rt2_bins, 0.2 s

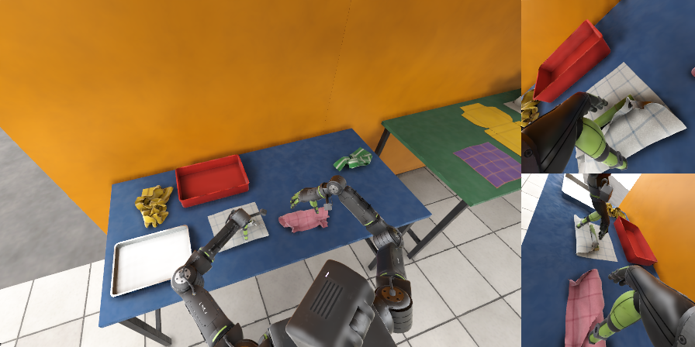R 546 -195 920, 0 1 -100, 56 83 1, 96, tips 15 -12 123, 21 106 124, 3 106 125, -13 107 121, -28 105 102. L 579 104 843, -16 -1 -99, -99 -3 16, 96, tips 15 12 123, 21 -106 124, 4 -107 125, -13 -107 121, -28 -103 103. Base. Camera -25 188 1909, 64 -19 -74, -30 -95 -2

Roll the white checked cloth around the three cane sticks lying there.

0 128 128 128 128 128 128 0 128 128 128 128 128 128 128 128 128 128 128 128 128 128 128 128 128 122 128 128 129 0 128 128 128 128 128 128 128 128 128 128 128 128 128 128 128 128 128 128
